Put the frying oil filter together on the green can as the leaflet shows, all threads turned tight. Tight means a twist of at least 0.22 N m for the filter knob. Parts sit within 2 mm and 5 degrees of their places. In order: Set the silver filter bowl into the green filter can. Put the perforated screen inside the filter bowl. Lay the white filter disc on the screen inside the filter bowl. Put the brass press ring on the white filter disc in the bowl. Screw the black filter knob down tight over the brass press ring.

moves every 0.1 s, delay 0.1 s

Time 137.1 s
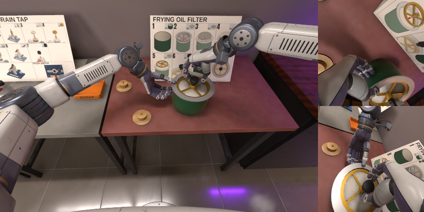C551 R534596361500600500415500553040t515520625i524574625m506574625r490540566l479539560e615536295 L512610365596524489522403487034t515480625i521431625m504431625r488430622l472428609e410579312 E500551

R501503502500454500500
R500502502500458500500
R499501502500467500500
R500501502499481500500
hold
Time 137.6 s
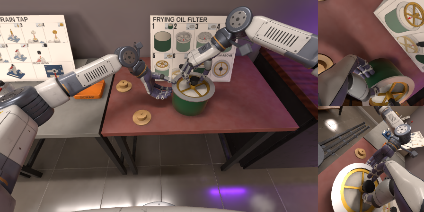C551 R534596361500600501401500487040t515520625i524574625m506574625r490540566l479539560e608550303 L512610365596524488522403487034t515480625i521431625m504431625r488430622l472428609e410579312 E500551

R501502502500499500500
R501502502
hold
Rt500505500i500495500m500496500
R500501502500501500500
R500501502500503500500t500505500m500496500
